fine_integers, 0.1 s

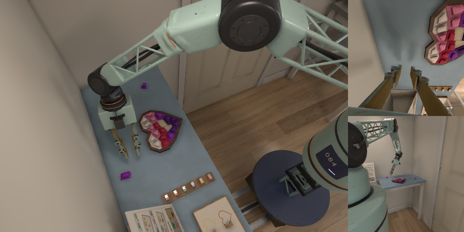R 867 -396 89, 4 40 -91, -99 15 3, 35. Base. Camera 860 -8 986, -22 -45 -87, -90 43 1
86692,-39643,8870,-18290,21358,4160,3467,0,0,0

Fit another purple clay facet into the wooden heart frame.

90515,-36690,8070,-15153,22916,3493,3466,13,0,-2
